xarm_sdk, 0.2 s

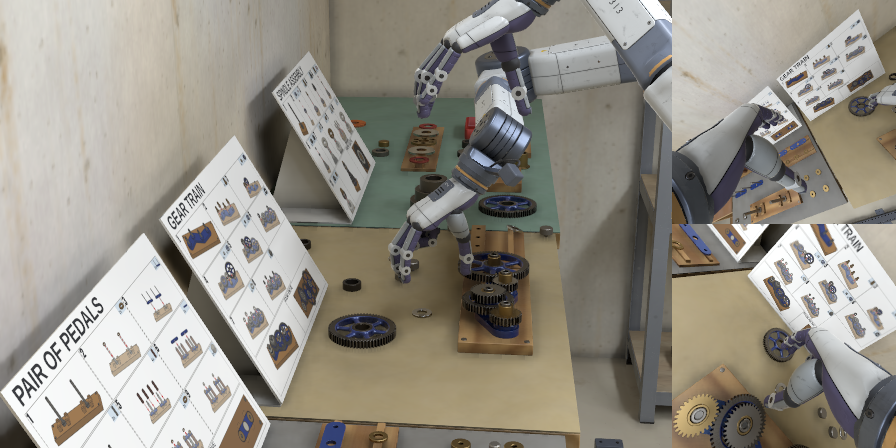R 500 84 102, 0 -1 -100, 94 33 -1, 80, tips 15 -1 125, 24 94 125, 6 94 125, -10 40 66, -22 39 59. L 440 337 417, 0 0 -100, -100 0 0, 96, tips 15 12 123, 21 -106 124, 4 -106 125, -13 -107 122, -28 -104 102. Base. Camera 415 1651 727, 14 -93 -33, -99 -14 -2
right.set_servo_cartesian([499.6, 83.8, 102.3, -179.7, 0.4, 109.3])
right.set_gripper_position(711)
right.move_thumb(15.0, -1.0, 124.7)
right.move_index(24.1, 94.2, 125.3)
right.move_middle(6.4, 94.4, 125.2)
right.move_ring(-9.8, 39.7, 65.7)
right.move_little(-21.6, 39.3, 59.4)
left.set_servo_cartesian([440.2, 337.2, 417.0, 180.0, 0.0, -90.0])
left.set_gripper_position(850)
left.move_thumb(15.1, 12.0, 123.1)
left.move_index(21.1, -105.7, 124.2)
left.move_middle(4.0, -106.2, 125.3)
left.move_ring(-12.5, -106.9, 121.5)
left.move_little(-28.1, -104.4, 102.2)
base.move(0.0, 0.0, 0.0)

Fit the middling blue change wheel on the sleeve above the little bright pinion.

right.set_servo_cartesian([555.2, 97.8, 103.3, -180.0, 0.0, 110.3])
right.set_gripper_position(713)
right.move_thumb(15.1, -1.4, 124.6)
right.move_index(24.1, 94.7, 125.2)
right.move_middle(6.3, 94.6, 125.2)
right.move_ring(-9.9, 40.0, 65.0)
right.move_little(-21.2, 39.1, 58.8)
left.set_servo_cartesian([440.0, 337.0, 417.3, 180.0, 0.0, -90.0])
base.move(0.0, 0.1, 0.0)
